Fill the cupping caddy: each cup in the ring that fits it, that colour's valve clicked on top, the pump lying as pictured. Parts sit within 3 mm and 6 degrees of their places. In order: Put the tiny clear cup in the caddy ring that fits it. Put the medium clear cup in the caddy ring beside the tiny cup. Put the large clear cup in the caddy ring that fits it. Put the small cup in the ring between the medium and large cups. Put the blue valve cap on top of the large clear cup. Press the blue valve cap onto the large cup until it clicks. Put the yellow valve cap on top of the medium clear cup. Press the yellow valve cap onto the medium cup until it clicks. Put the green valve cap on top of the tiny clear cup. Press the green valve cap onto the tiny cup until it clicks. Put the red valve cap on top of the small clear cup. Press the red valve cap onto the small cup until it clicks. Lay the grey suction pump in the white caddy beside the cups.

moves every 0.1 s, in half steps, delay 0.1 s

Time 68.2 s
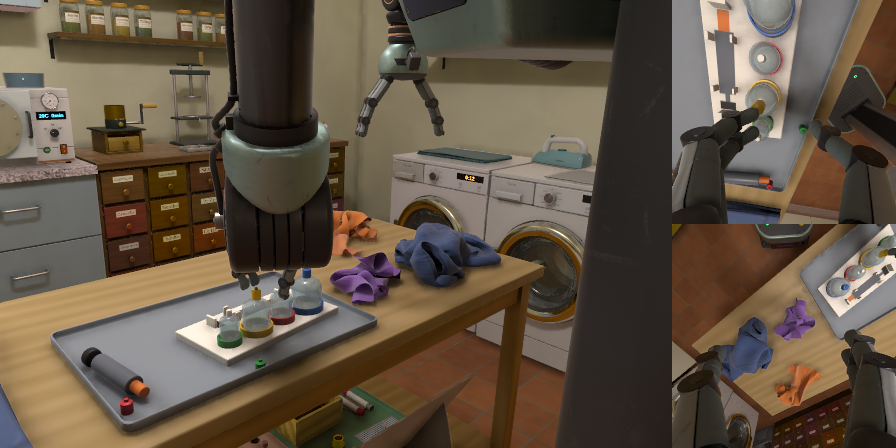C516 R531526496500600500402500482126t500425646i512574647m488574647e566486427 L475582442500600500582500443055t500537646i512465647m488464646e489535364

hold
hold
L504500496
L505502491
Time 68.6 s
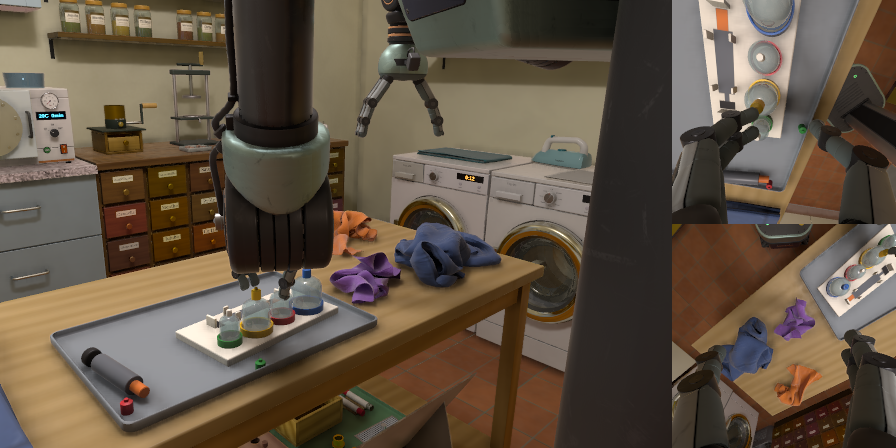C516 R531526496500600500402500482126t500425646i512574647m488574647e566486427 L475583442500600500582500443055t500537646i512464647m488464646e490535364

L504510490
L500520492
L498532490
L498540487i500499501
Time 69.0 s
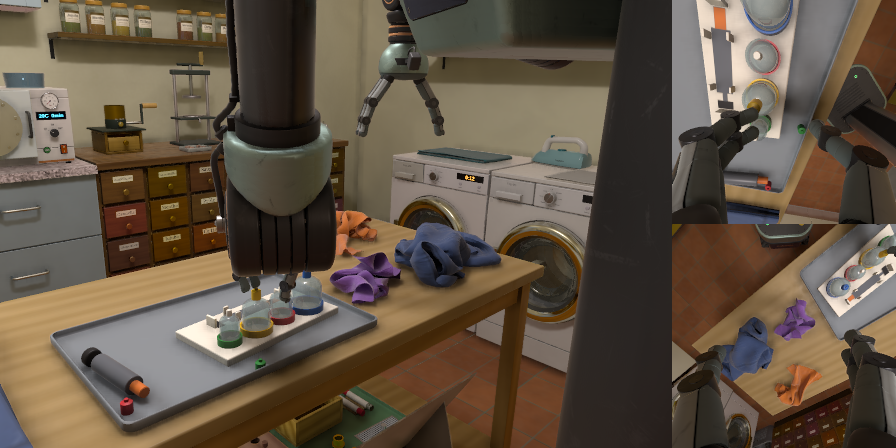C516 R531526496500600500402500482126t500425646i512574647m488574647e566486427 L475584442499600502582502443055t500537646i512465645m488464646e490535363

L499538486
L501536484
Li500498505
hold
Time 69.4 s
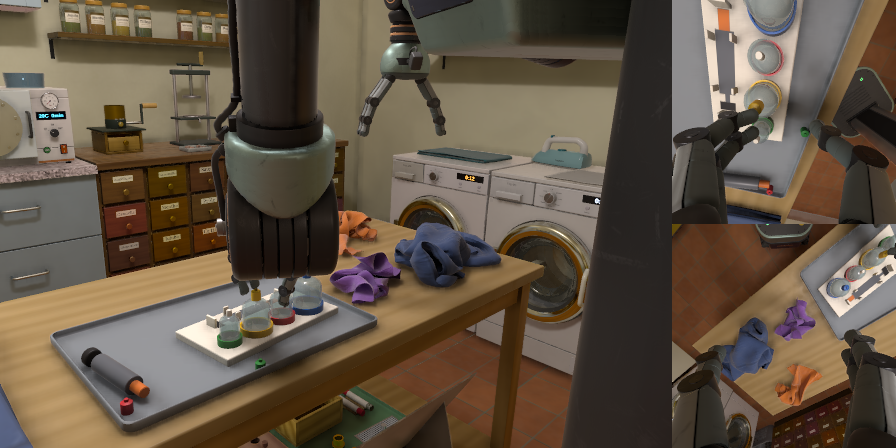C516 R531526495500600500402500482126t500425646i512574647m488574647e566486427 L475585442498600504582504443055t500537646i512465643m488464646e490535362

L501528487t500496500i500502505m500504500
L502508491t500488500i500510504m500512500
L505486494488502495500t500488500
L504480490491506495500t500495500i500511502m500506500
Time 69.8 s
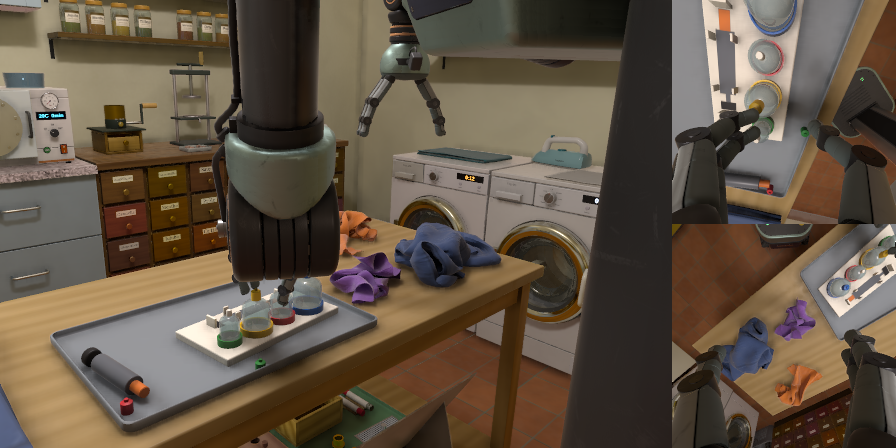C516 R531526496500600500402500482126t500425646i512574647m488574647e566486427 L475584442498600504582504443049t500533646i512465645m488468647e490535362

L503480481496514496500t500495500i500505500m500505500
L501486466499536499500t500499500m500501500
L503496455497558500500t500492498i500504499m500505499
L502508453499568501500t500499500i500503500m500502500
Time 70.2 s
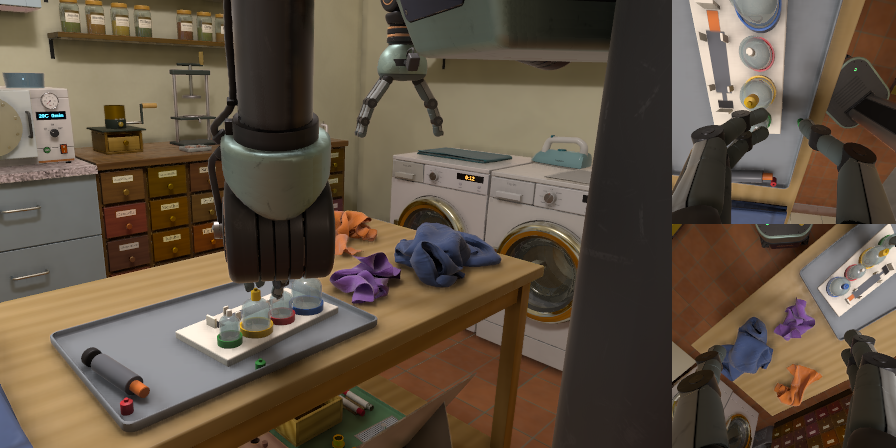C516 R531526496500600500402500482126t500425646i512574647m488574647e566486427 L475581438500600501574501433033t500525646i512474647m488476647e490536360

L502516456500570500500t500494498i500505499m500504499
L502524462500570500500t500502501i500501501m500500501
L500530467500570500500
L500536473500570500500t500503501
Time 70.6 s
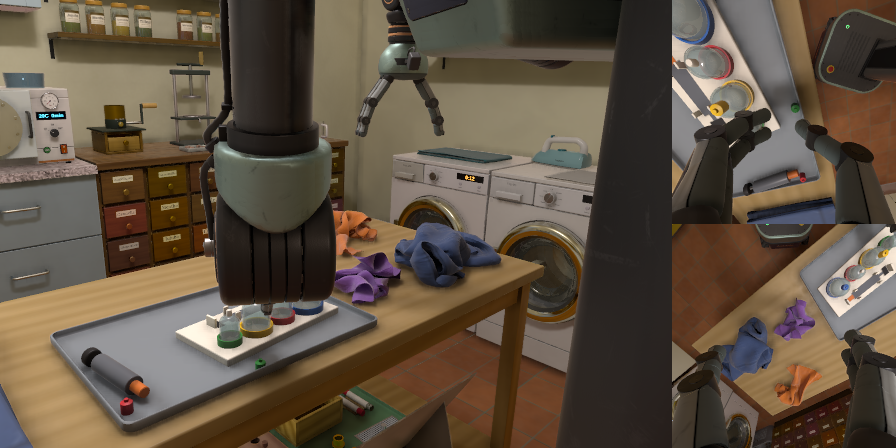C516 R531526496500600500402500482126t500425646i512574647m488574647e566486427 L476584429500600501533501406025t500521645i512478646m488479646e490537351

L502540477500570500500
L502544483499570501500
L501544490499562501500
L503542494500542500500
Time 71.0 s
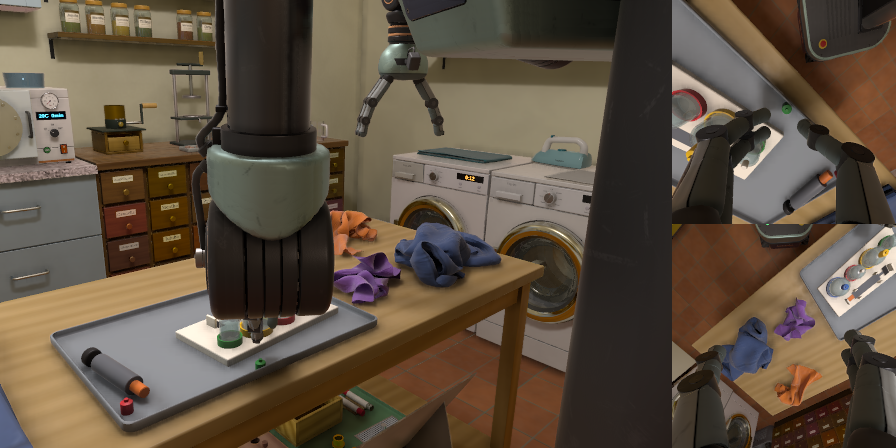C516 R531526496500600500402500482126t500425646i512574647m488574647e566486427 L475594425500600500478500402029t500524646i512477647m488478647e490538346

L503534497
L501520499500504500500
L501508499
hold
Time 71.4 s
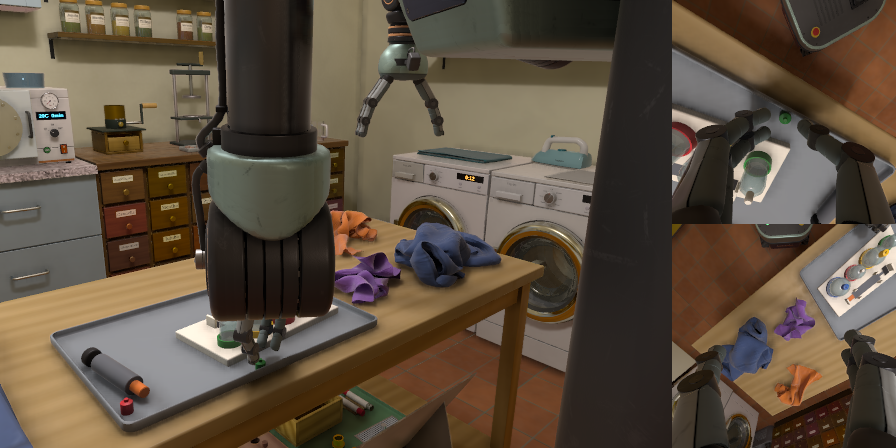C516 R531526496500600500402500482126t500425646i512574647m488574647e566486427 L475600424500600500465500406029t500524646i512477647m488478647e490538346

hold
hold
hold
L503502500
L504506501
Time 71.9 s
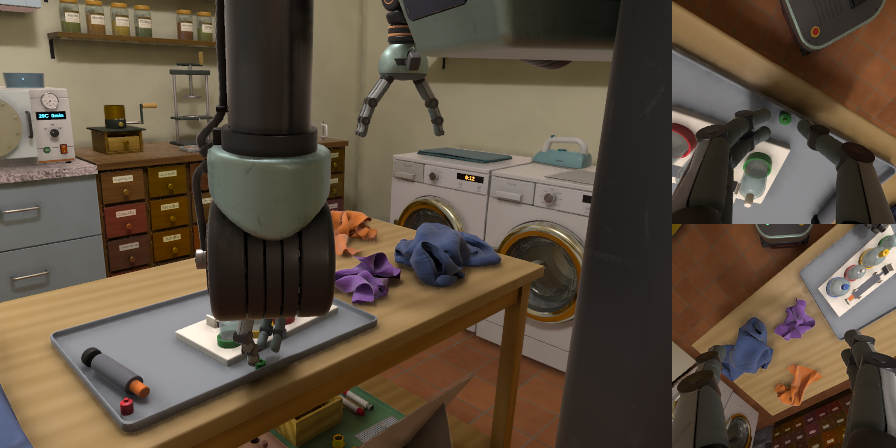C516 R531526496500600500402500482126t500425646i512574647m488574647e566486427 L475601424500600500465500406029t500524646i512477647m488478647e490538346

L503510503
L501510501
L501508501
L503504503
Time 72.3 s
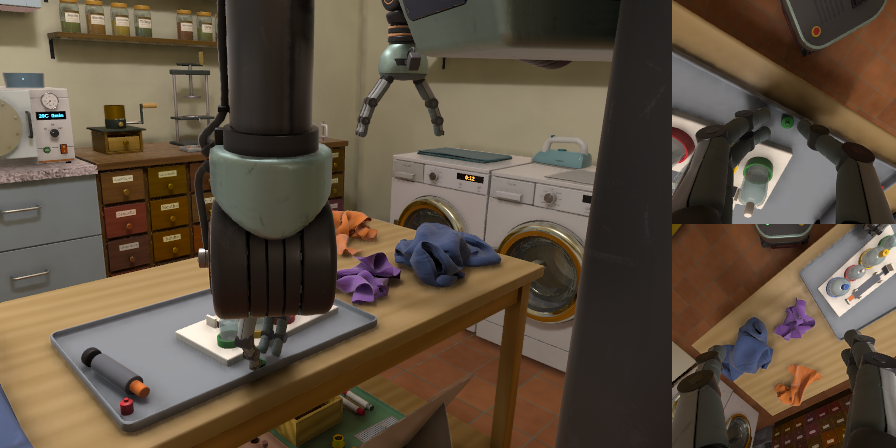C516 R531526496500600500402500482126t500425646i512574647m488574647e566486427 L476603425500600500465500406029t500524646i512477647m488478647e490538347

L505502507
L506500508
L506500511
L506500514t500499500
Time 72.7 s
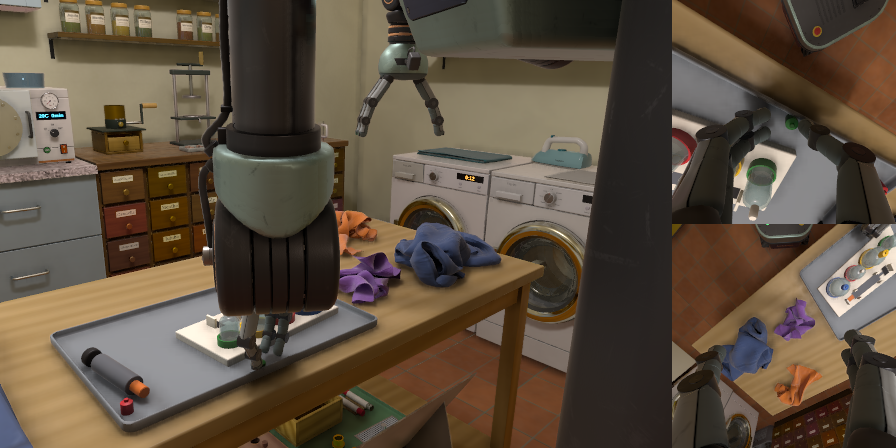C516 R531526496500600500402500482126t500425646i512574647m488574647e566486427 L476603427500600500465500406030t500525646i512477647m488478647e491537349

L506500514
L506500514t500498500
L506500514
L506500514
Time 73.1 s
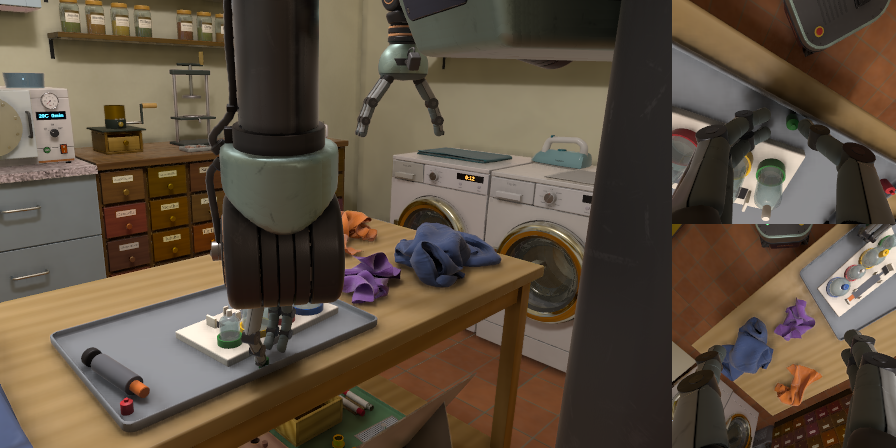C516 R531526496500600500402500482126t500425646i512574647m488574647e566486427 L478603430500600500465500406029t500523646i512477647m488478647e492537352

L505500510t500500499
L504498504t500501500
L501496499i500500499
L500494492
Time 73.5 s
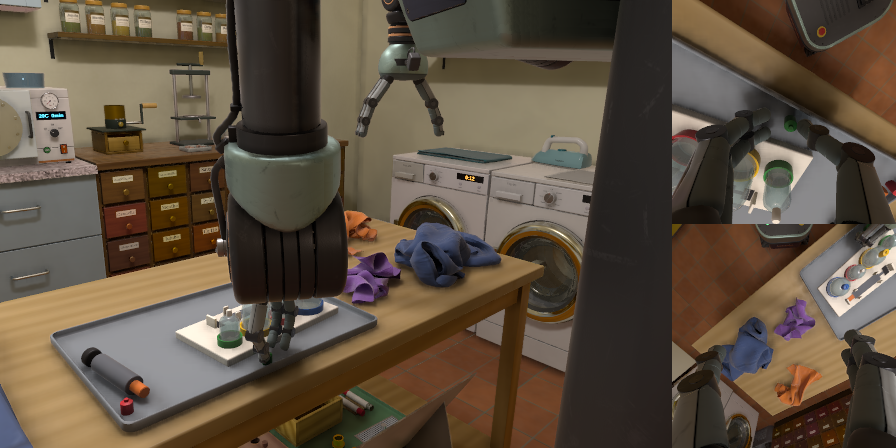C516 R531526496500600500402500482126t500425646i512574647m488574647e566486427 L478603431500600500465500406029t500523645i512477647m488478647e492537353

L496494486
L496494486
L496494486
L498496490
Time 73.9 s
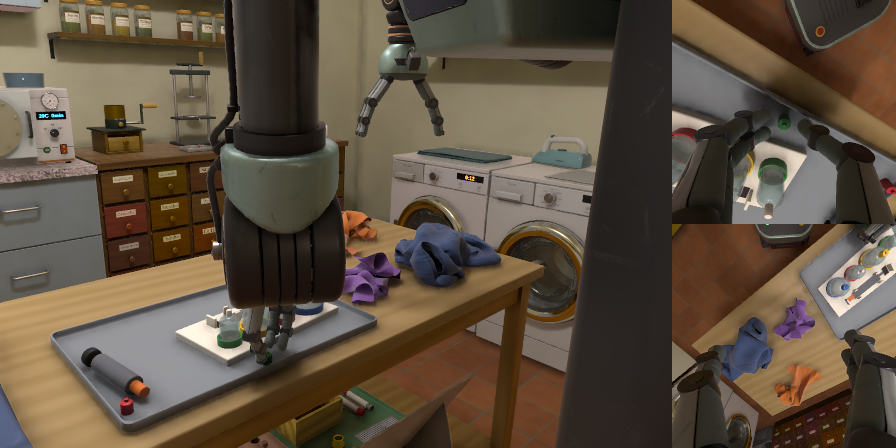C516 R531526496500600500402500482126t500425646i512574647m488574647e566486427 L477603429500600500465500406029t500524645i512477646m488478647e492537351

hold
L501498496
hold
hold
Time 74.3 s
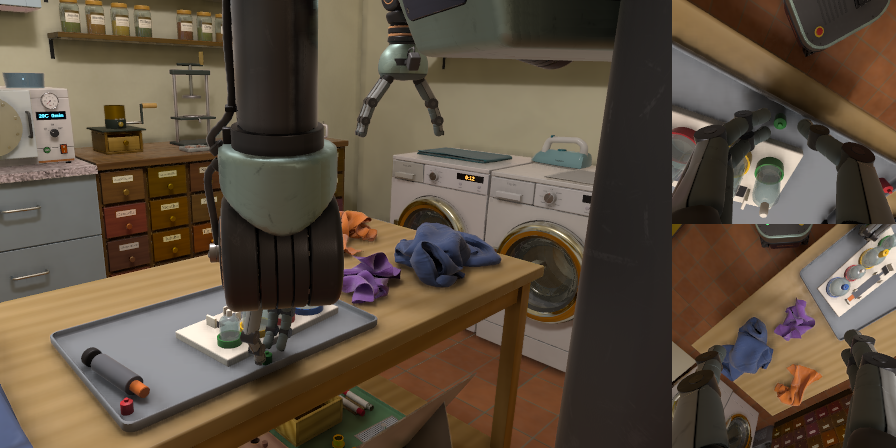C516 R531526496500600500402500482126t500425646i512574647m488574647e566486427 L477602428500600500465500406029t500524645i512477646m488478647e491537350

L500498500t500496500i500504500m500505499
L499502501500510500500t500488500i500511500m500511499
L497508503500518500500t500498499i500501500m500502499
L499514501500522500500t500495498i500504499m500505499
L499514501500520500500t500495500i500505500m500504500
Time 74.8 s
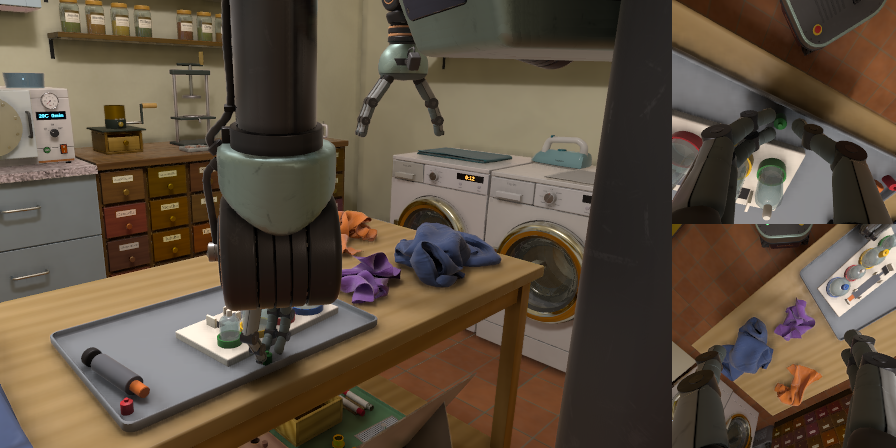C516 R531526496500600500402500482126t500425646i512574647m488574647e566486427 L477603429500600500460500408016t500517645i512484647m488484646e491537351

L499510499500514500500t500497501i500504501m500504501
L500504497t500498501i500504501m500503501
Lt500499500i500501500m500501500
Lt500494498i500504498m500504498
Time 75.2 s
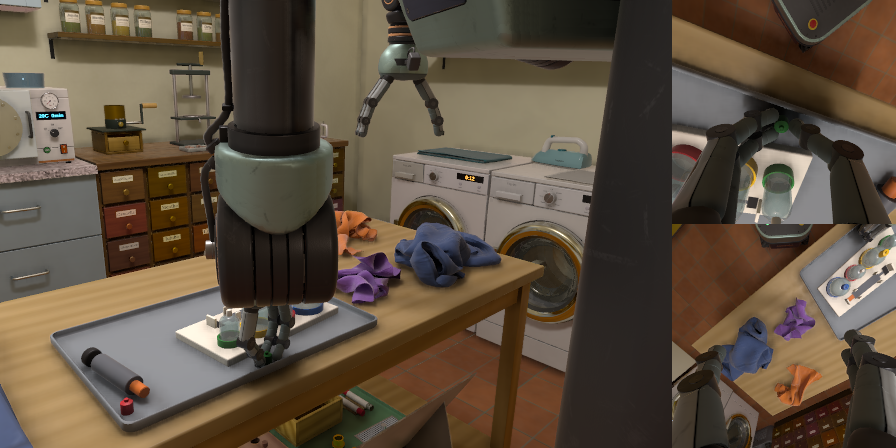C516 R531526496500600500402500482126t500425646i512574647m488574647e566486427 L476606429500600500451500413010t500514645i512487647m488487647e490537351

Lt500498499i500502499m500502499
Lt500496499i500504499m500504499
Lt500494497i500506498m500506498
Lt500492497i500507498
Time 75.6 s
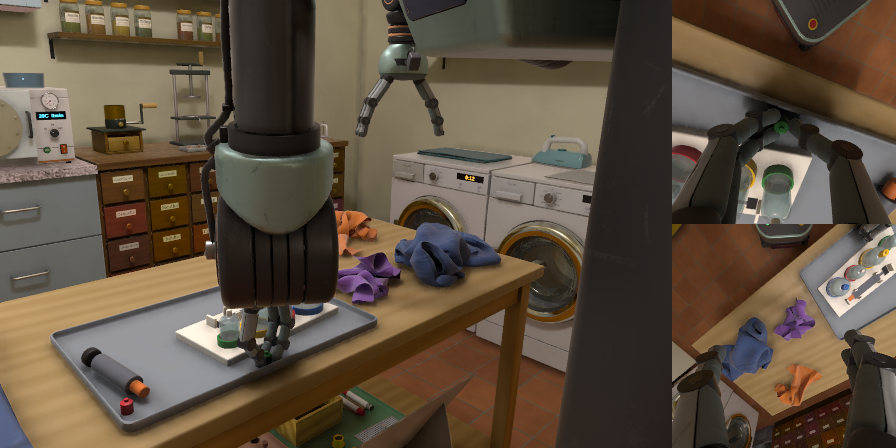C516 R531526496500600500402500482126t500425646i512574647m488574647e566486427 L476606429500600500451500413007t500513645i512488646m488488646e490537351

Lm500506498
hold
L501496499
L501486499
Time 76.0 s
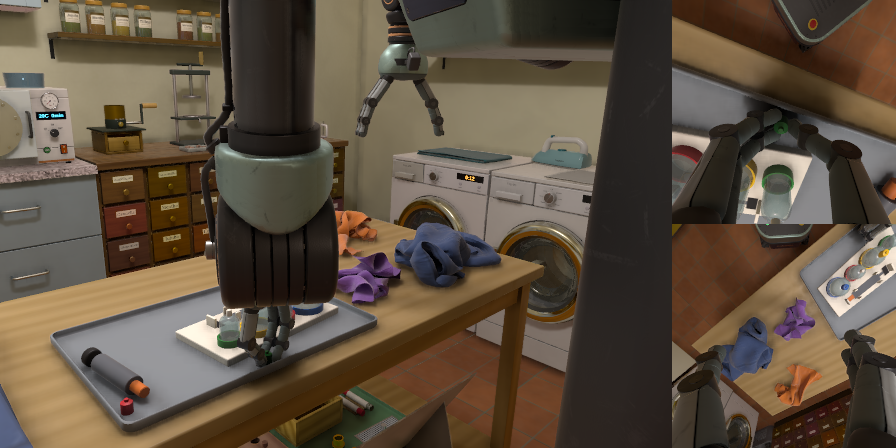C516 R531526496500600500402500482126t500425646i512574647m488574647e566486427 L476606429500600500451500413005t500511645i512489646m488489646e491537351

L500470500501498501500
L497450500500488500500
L494436503500478500500
L486432506500470500500
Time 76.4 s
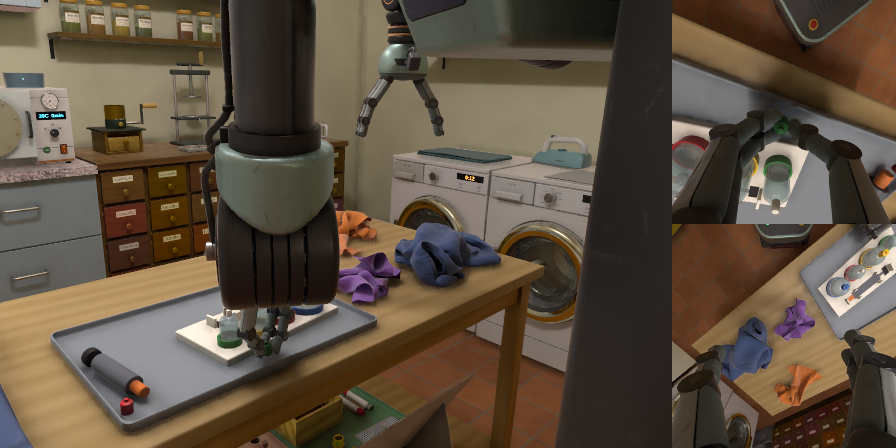C516 R531526496500600500402500482126t500425646i512574647m488574647e566486427 L476601429500600500454500411005t500512645i512489646m488490646e490537351

L479436511500466500500
L468442517500464500500
L459450522500462500500
L452466526500464500500
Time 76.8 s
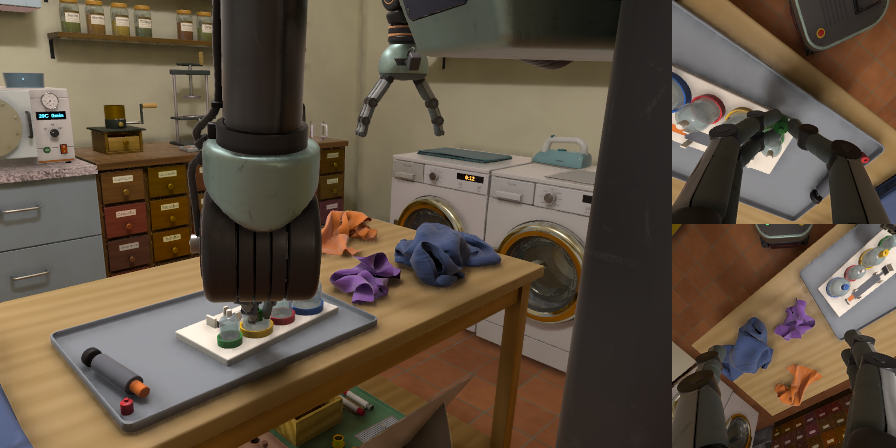C516 R531526496500600500402500482126t500425646i512574647m488574647e566486427 L472588432500600500475500403005t500512645i512489646m488490646e486537353

L450484528500468500500
L463502520500480500500
L478516510500492500500
L493516502
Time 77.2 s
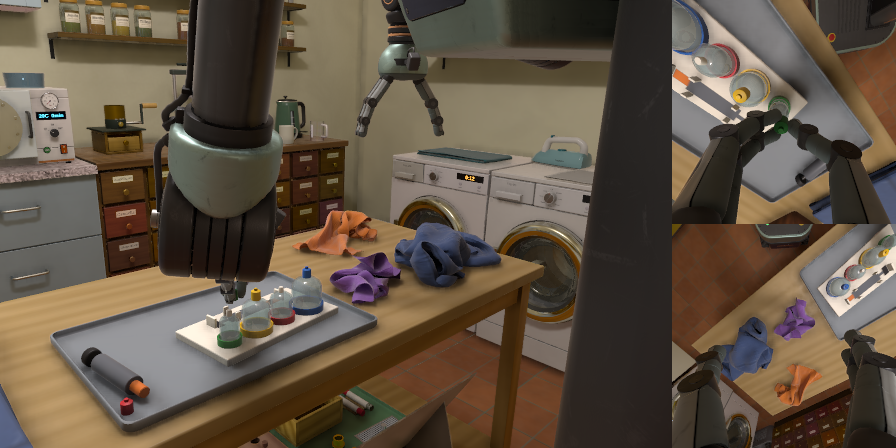C516 R531526496500600500402500482126t500425646i512574647m488574647e566486427 L462584437500600500497500400005t500512645i512489646m488490646e477535359

L500506500
L504500498
hold
hold
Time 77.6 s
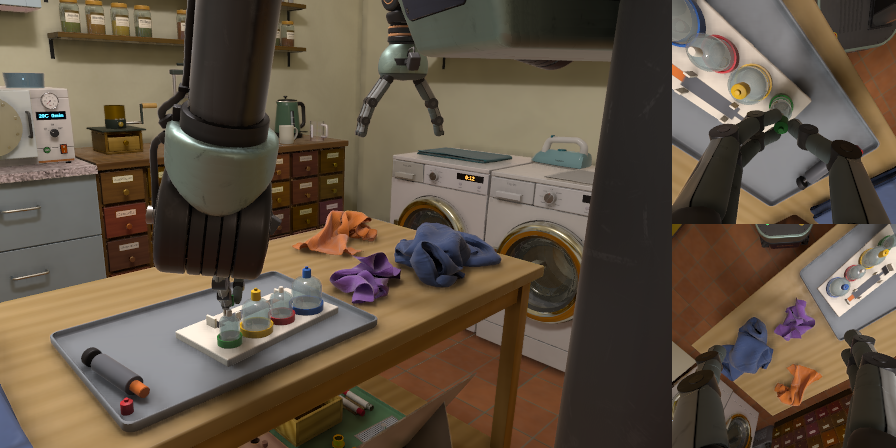C516 R531526496500600500402500482126t500425646i512574647m488574647e566486427 L461586438500600500498500400005t500512645i512489646m488490646e476534360

L501498499
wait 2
L501500499
L500504500
L500506500
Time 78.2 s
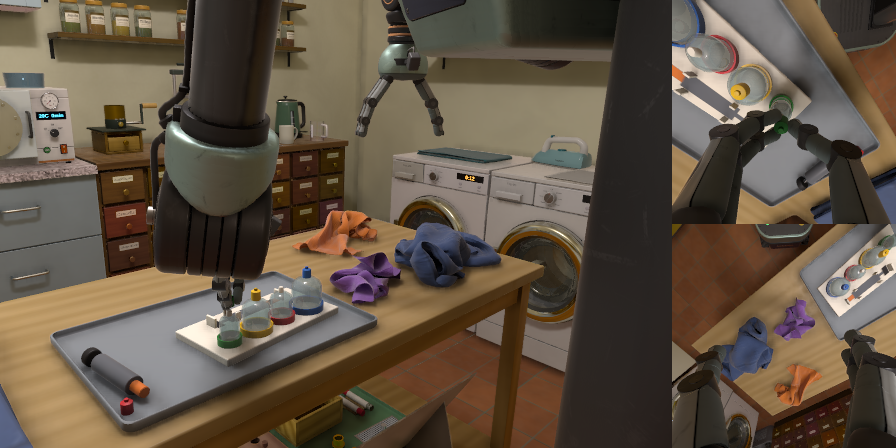C516 R531526496500600500402500482126t500425646i512574647m488574647e566486427 L461587438500600500498500400005t500512645i512489646m488490646e476534360

L500508500
L501508499
L503508500
L504508498
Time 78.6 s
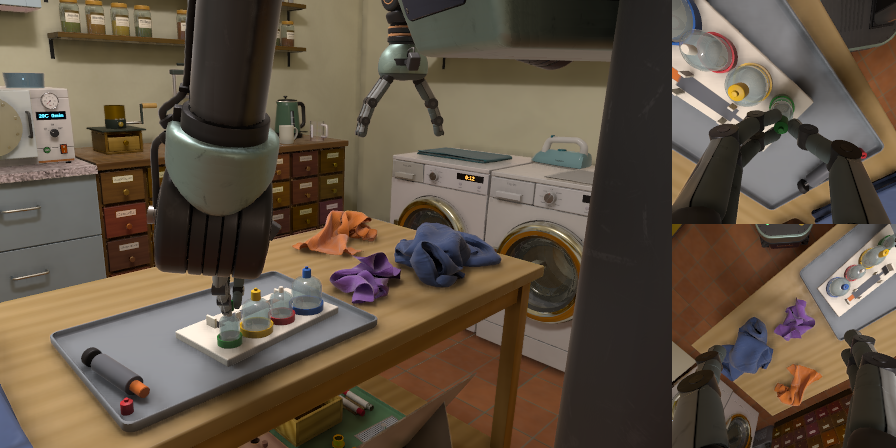C516 R531526496500600500402500482126t500425646i512574647m488574647e566486427 L461589438500600500498500400005t500512645i512489646m488490646e476534360

L503508497
L501506496
L501502499
hold
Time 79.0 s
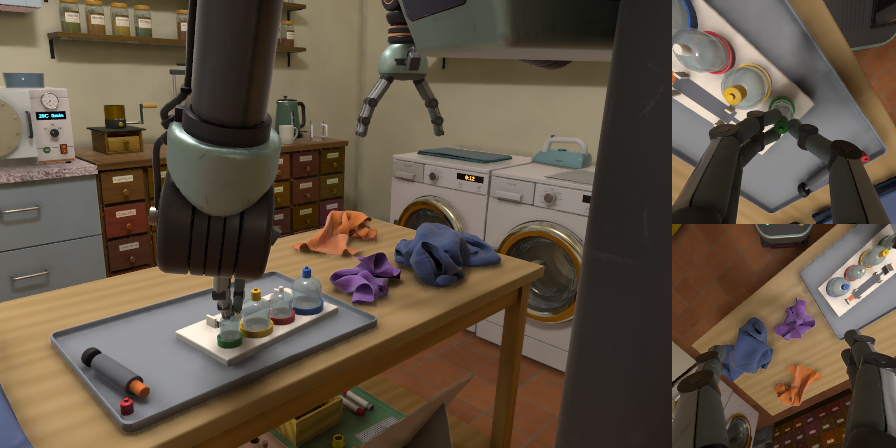C516 R531526496500600500402500482126t500425646i512574647m488574647e566486427 L461591438500600500498500400005t500511645i512489646m488490646e476535360

hold
hold
Lt500497499i500503499m500503499
L501496499t500499500i500501500m500501500
Lt500501500i500498500m500498500
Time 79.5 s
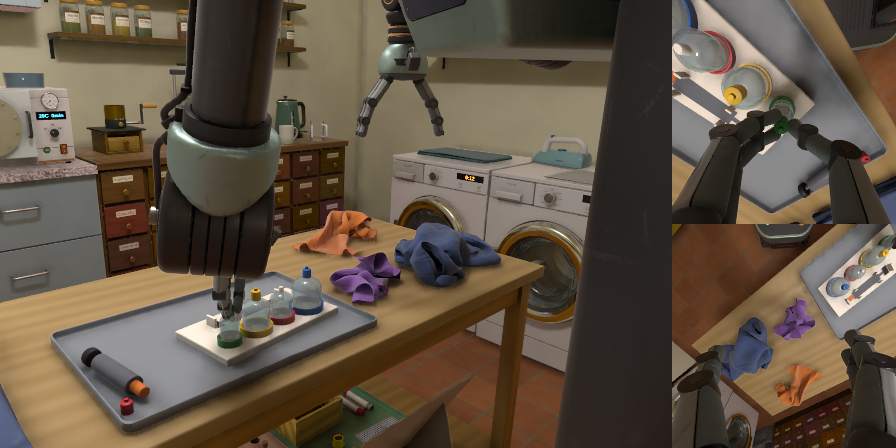C516 R531526496500600500402500482126t500425646i512574647m488574647e566486427 L461591438500600500498500400005t500512645i512489646m488489646e476535360

Lt500503500i500497500m500497500
Lt500504500i500496500m500496500
L501496499t500508500i500491500m500491500
L501488499t500516500i500484500m500484500
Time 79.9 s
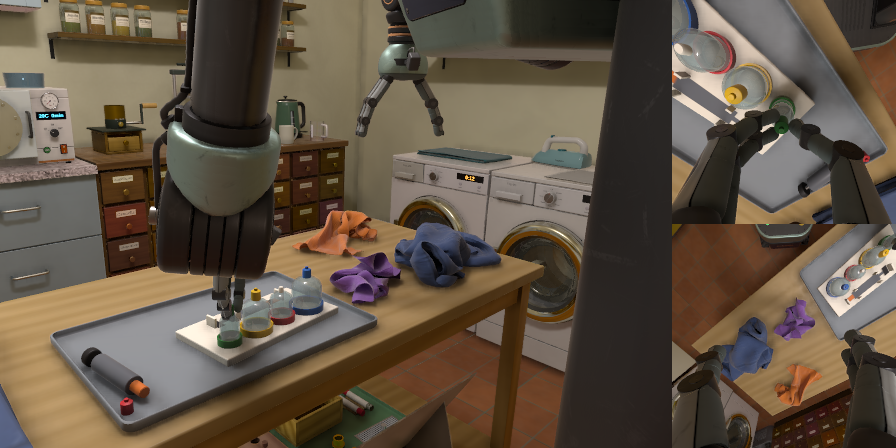C516 R531526496500600500402500482126t500425646i512574647m488574647e566486427 L461590438500600500498500400012t500516645i512486647m488486646e476535360

L501480496t500520500i500480500m500479500
L498474485i500484500m500484500
L492472473
L488478462
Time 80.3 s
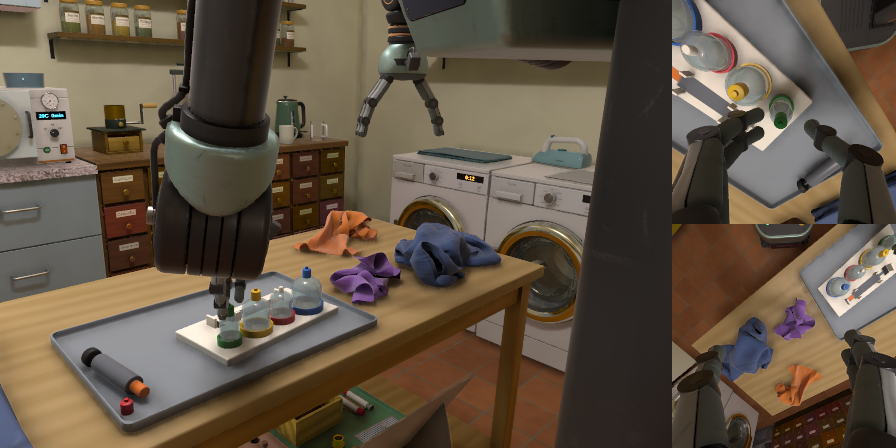C516 R531526496500600500402500482126t500425646i512574647m488574647e566486427 L460587437500600500498500400051t500535645i512467647m488466646e475535357

L487488458
L492496471
hold
hold
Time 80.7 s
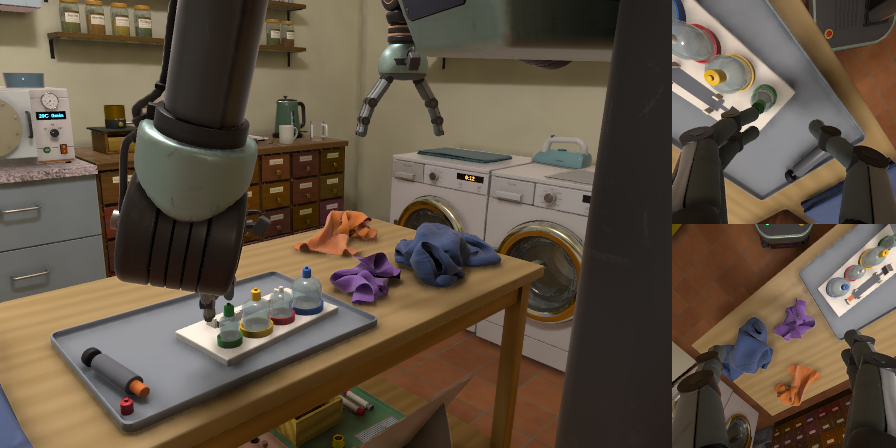C516 R531526496500600500402500482126t500425646i512574647m488574647e566486427 L457585430500600500498500400055t500537645i512464647m488464646e471535352

hold
L501510496
L500524492
L498530490
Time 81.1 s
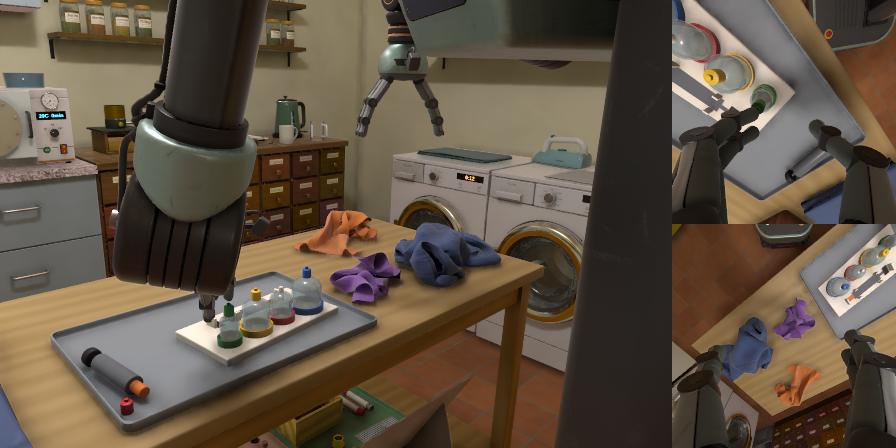C516 R531526496500600500402500482126t500425646i512574647m488574647e566486427 L457585430500600500498500400055t500537645i512464647m488464646e471535352

L498536487
L498536487
Li500500503
Li500501504
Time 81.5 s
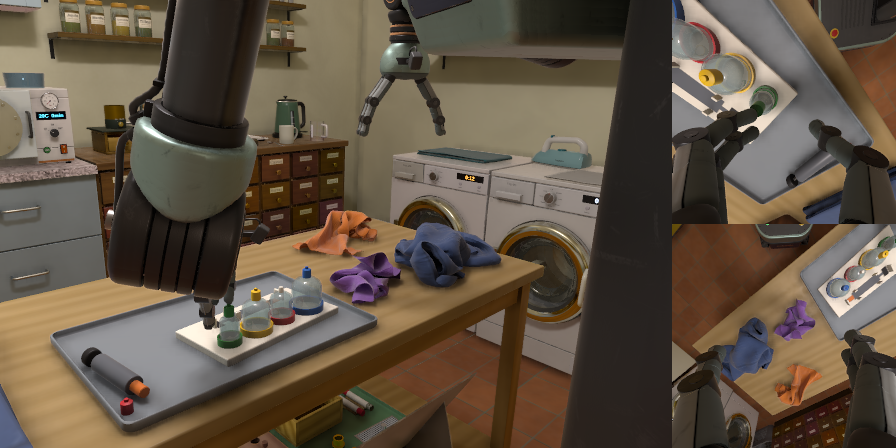C516 R531525495500600500402500482126t500425646i512574647m488574647e566486427 L457587431500600505498505400056t500537645i512463643m488464646e470534350

Li500501505
L498524487t500496500i500498505m500504500
L501504490t500488500i500498504m500512500
L501484493
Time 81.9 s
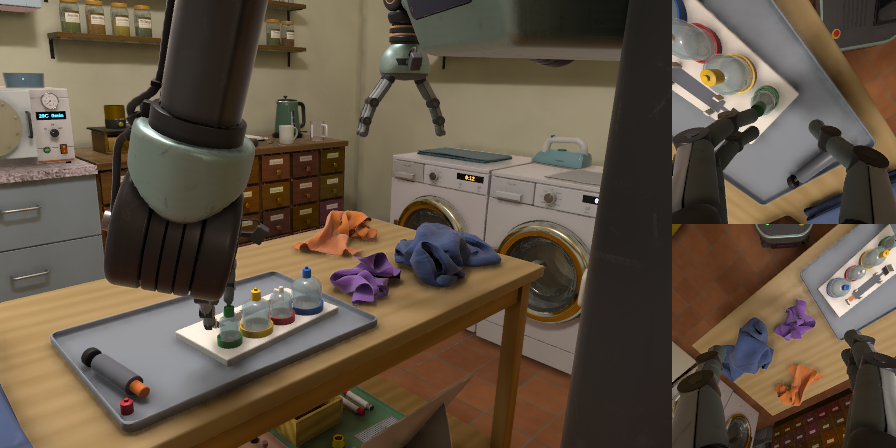C516 R531526496500600500402500482126t500425646i512574647m488574647e566486427 L457587431501600505497505400054t500536645i512464644m488465646e470535350

L495476490492506503500t500497500i500504502m500502500
L488476481496518502500t500488496i500517498m500509498
L481484464497544500500t500476490i500527494m500518494
L478492456499566501500t500498501i500502500m500502500
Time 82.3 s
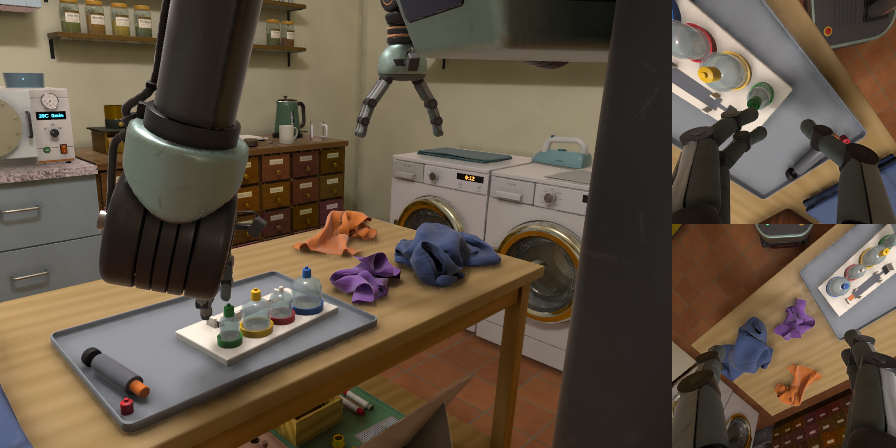C516 R530526496500600500402500482126t500425646i512574647m488574647e566486427 L456584429500600501492501400038t500526645i512467647m488474646e469534350

L474496455499578501500i500501502m500497502
L472500456500580500500m500493503
L471502457500580500500i500502501
L473502459500580500500
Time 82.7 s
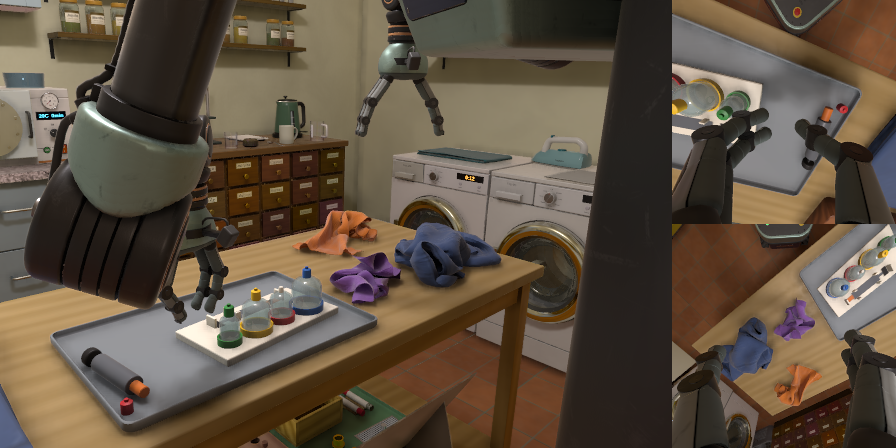C516 R531526496500600500402500482126t500425646i512574647m488574647e566486427 L450583420500600500444500417028t500522645i512476647m488478646e460531341

L474502457499580501500
L474504455499582501500
L475506456500580500500
L474510457500580500500
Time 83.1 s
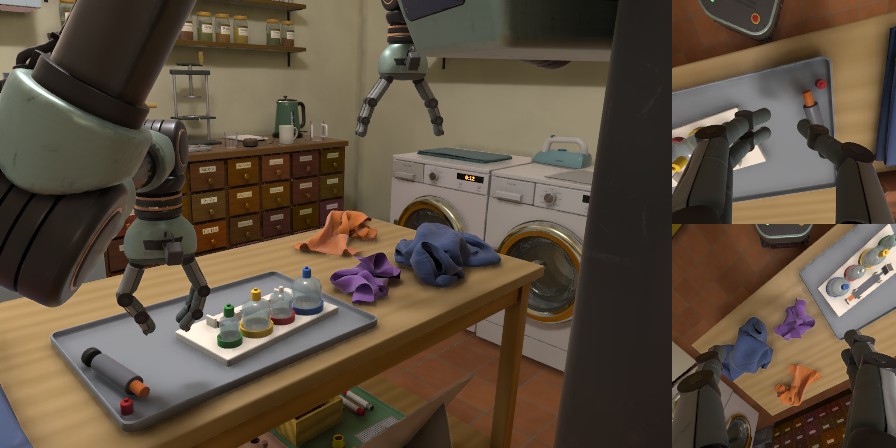C516 R531526496500600500402500482126t500425646i512574647m488574647e566486427 L444585410500600500406500467029t500524646i512478647m488478646e449524330

L474514460500580500500
L476518462500580500500
L477526463500580500500
L481532467499576501500
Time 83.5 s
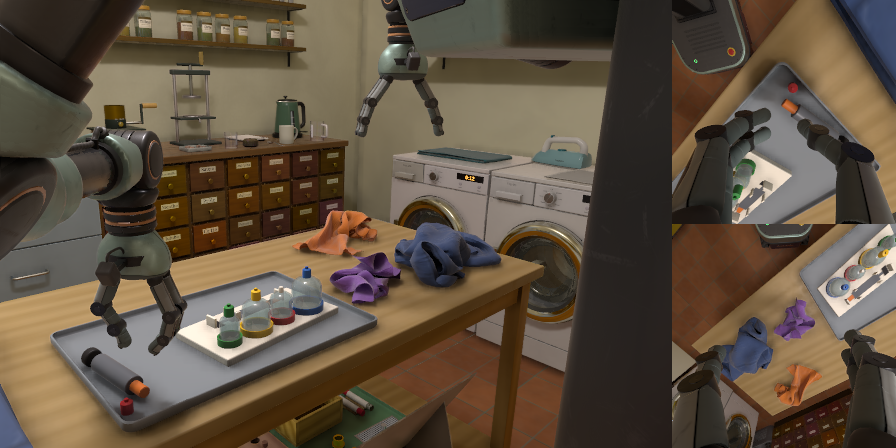C516 R531526496500600500402500482126t500425646i512574647m488574647e566486427 L439587404500600500401500515029t500524646i512478647m488478646e443519324

L489536476500550500500
L495536487500524500500
L500526494
hold
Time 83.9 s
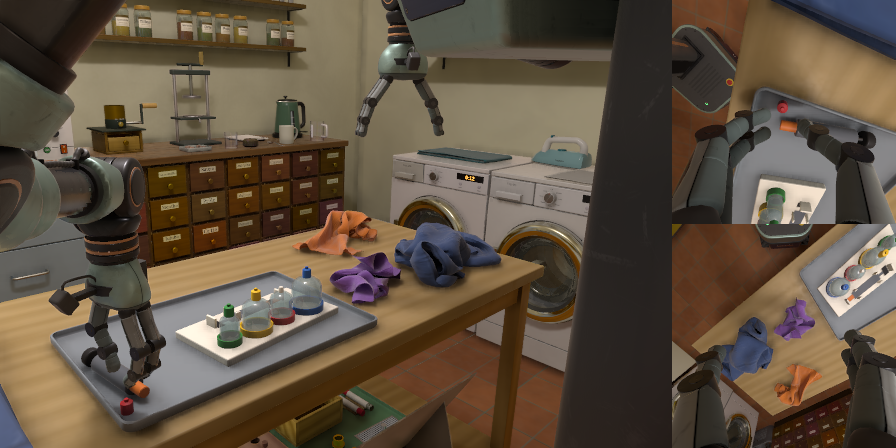C516 R531526496500600500402500482126t500425646i512574647m488574647e566486427 L435596399500600500414500552029t500524646i512478647m488478646e444519322

L501500499
L501498499
hold
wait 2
L503502500t500491500i500509500m500508500
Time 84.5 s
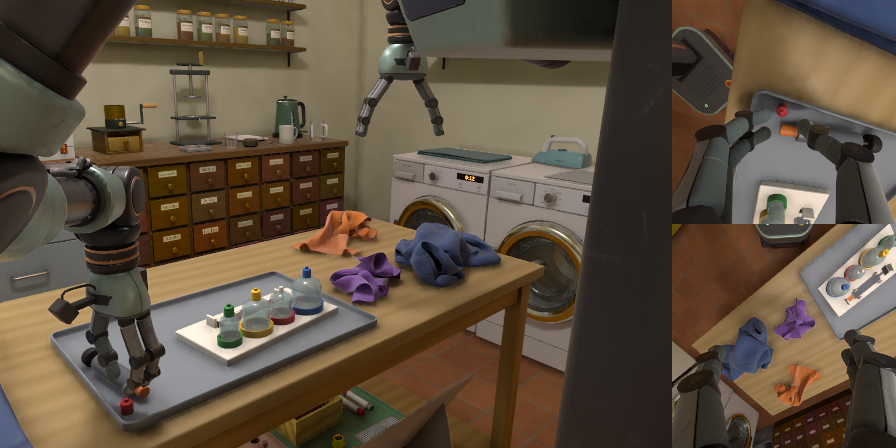C516 R531526496500600500402500482126t500425646i512574647m488574647e566486427 L435597399500600500414500551029t500524646i512478647m488478646e444519322

L503510500t500498499i500501499m500501500
L503520497t500494498i500504499m500503499
L503532497t500495500i500505500m500504500
L503534497t500496501i500504501m500504501
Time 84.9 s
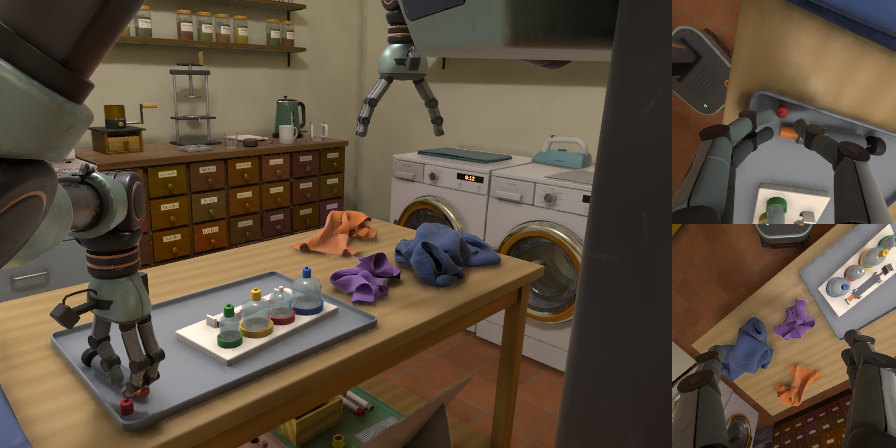C516 R531526496500600500402500482126t500425646i512574647m488574647e566486427 L435600399500600500414500551020t500518645i512482646m488481646e447521323

L504528498t500497501i500504501m500503501
L501516499t500497500i500505500m500505500
L501508499i500502499m500502499
Lt500494498i500504498m500504498
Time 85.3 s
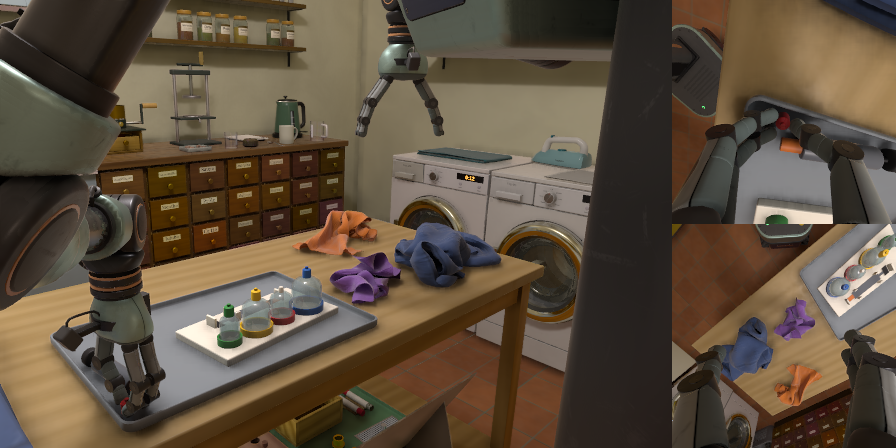C516 R531526496500600500402500482126t500425646i512574647m488574647e566486427 L436605399500600500414500551012t500514646i512486647m488485647e450523324

Lt500493497i500506498m500505498
Lt500493497i500506498
hold
Lt500494498i500507498
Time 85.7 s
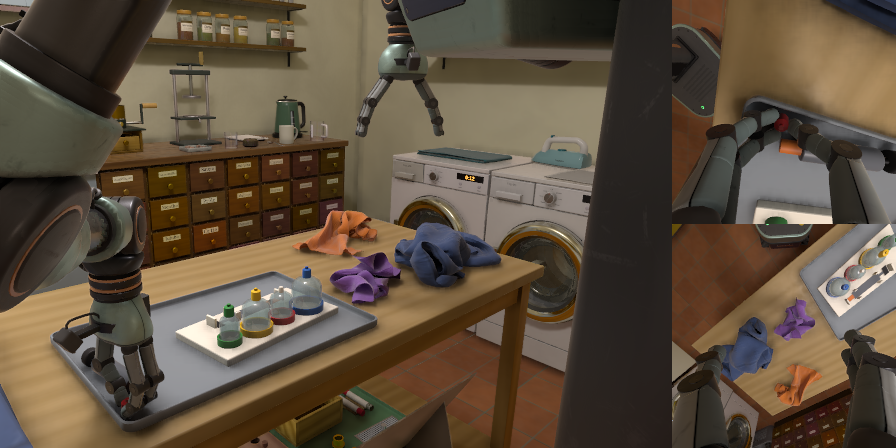C516 R531526496500600500402500482126t500425646i512574647m488574647e566486427 L435606399500600500414500551006t500512645i512486647m488490645e450523324

hold
Lm500501500
L503492500
L503478500
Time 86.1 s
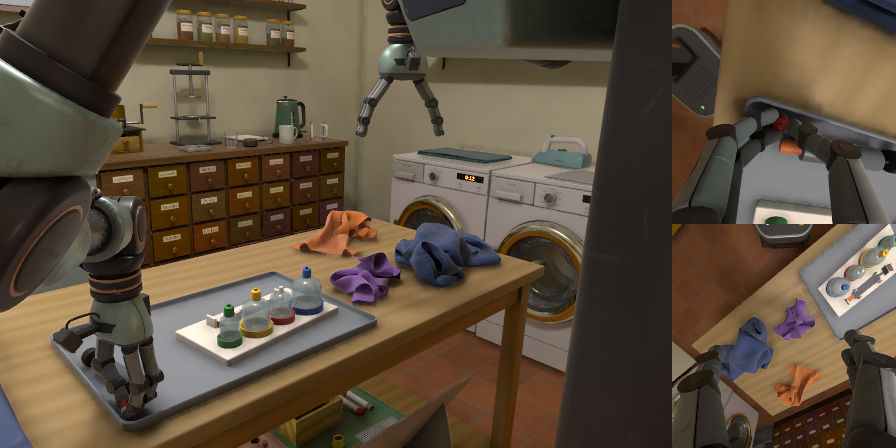C516 R531526496500600500402500482126t500425646i512574647m488574647e566486427 L435606399500600500414500551005t500511645i512486647m488491645e450523324

L507456507
L515434519t500496499i500507498
L527424536
L539426555
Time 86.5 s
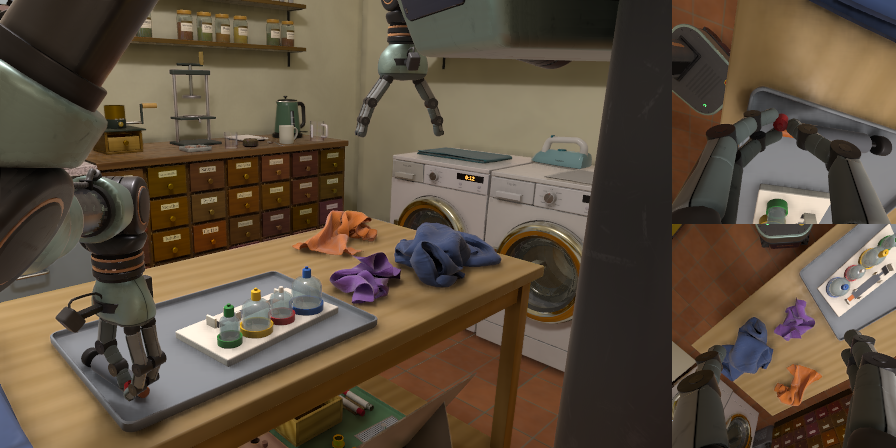C516 R531526496500600500402500482126t500425646i512574647m488574647e566486427 L437598400500600500414500551005t500511645i512486647m488491645e447521323

L549438568
L553452575
L558462582t500496498i500506498m500499500
L559472584
